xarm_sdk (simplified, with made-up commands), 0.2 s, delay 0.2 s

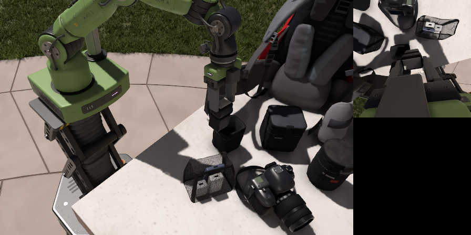R 517 196 234, 19 -3 -98, -13 -99 1, 55. Camera 804 -328 768, -45 52 -72, 73 68 4
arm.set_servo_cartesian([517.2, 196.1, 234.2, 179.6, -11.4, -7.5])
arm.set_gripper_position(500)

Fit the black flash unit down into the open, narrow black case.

arm.set_servo_cartesian([535.1, 246.1, 225.7, 179.8, -10.2, -14.2])
arm.set_gripper_position(412)
